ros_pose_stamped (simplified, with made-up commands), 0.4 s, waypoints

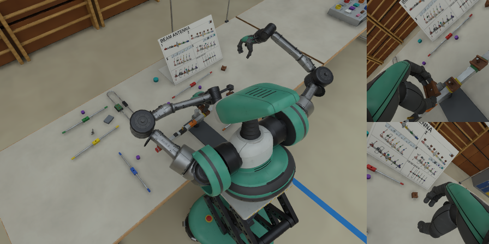R 576 -407 240, -1 0 -100, 100 1 -1, 41, tips 15 19 124, 23 75 125, 6 74 125, -10 40 66, -22 39 59. L 422 -11 180, -1 0 -100, -100 -1 1, 27, tips 14 -25 124, 24 -67 125, 6 -67 126, -10 -43 56, -22 -42 51. Base. Camera -211 483 1157, 50 -30 -81, -54 -84 -2
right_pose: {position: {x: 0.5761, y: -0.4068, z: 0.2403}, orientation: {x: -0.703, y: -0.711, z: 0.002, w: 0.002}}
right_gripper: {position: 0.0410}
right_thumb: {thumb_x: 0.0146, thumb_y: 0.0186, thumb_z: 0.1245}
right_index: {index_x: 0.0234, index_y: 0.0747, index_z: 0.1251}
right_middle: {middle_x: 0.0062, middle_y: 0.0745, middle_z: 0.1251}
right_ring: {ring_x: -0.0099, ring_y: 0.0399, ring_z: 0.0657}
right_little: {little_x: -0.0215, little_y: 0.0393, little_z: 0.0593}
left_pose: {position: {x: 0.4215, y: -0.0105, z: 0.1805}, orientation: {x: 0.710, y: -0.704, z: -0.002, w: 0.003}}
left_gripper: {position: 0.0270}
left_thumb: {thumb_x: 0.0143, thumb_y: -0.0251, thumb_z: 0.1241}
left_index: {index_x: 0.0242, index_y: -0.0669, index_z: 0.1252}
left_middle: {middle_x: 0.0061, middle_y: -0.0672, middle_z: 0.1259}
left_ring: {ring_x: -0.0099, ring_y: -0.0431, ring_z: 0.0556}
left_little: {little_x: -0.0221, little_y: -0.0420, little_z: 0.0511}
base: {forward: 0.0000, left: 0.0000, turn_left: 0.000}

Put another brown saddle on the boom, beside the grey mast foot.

right_pose: {position: {x: 0.5761, y: -0.4066, z: 0.2404}, orientation: {x: -0.703, y: -0.711, z: 0.002, w: 0.002}}
right_gripper: {position: 0.0409}
right_thumb: {thumb_x: 0.0146, thumb_y: 0.0187, thumb_z: 0.1245}
right_middle: {middle_x: 0.0061, middle_y: 0.0738, middle_z: 0.1250}
right_ring: {ring_x: -0.0100, ring_y: 0.0398, ring_z: 0.0657}
right_little: {little_x: -0.0208, little_y: 0.0395, little_z: 0.0588}
left_pose: {position: {x: 0.4215, y: -0.0103, z: 0.1804}, orientation: {x: 0.710, y: -0.704, z: -0.003, w: 0.003}}
left_gripper: {position: 0.0121}
left_thumb: {thumb_x: 0.0154, thumb_y: -0.0417, thumb_z: 0.1200}
left_index: {index_x: 0.0233, index_y: -0.0598, index_z: 0.1233}
left_middle: {middle_x: 0.0057, middle_y: -0.0586, middle_z: 0.1231}
left_ring: {ring_x: -0.0101, ring_y: -0.0425, ring_z: 0.0560}
left_little: {little_x: -0.0217, little_y: -0.0420, little_z: 0.0513}
base: {forward: 0.0056, left: -0.0100, turn_left: 0.145}
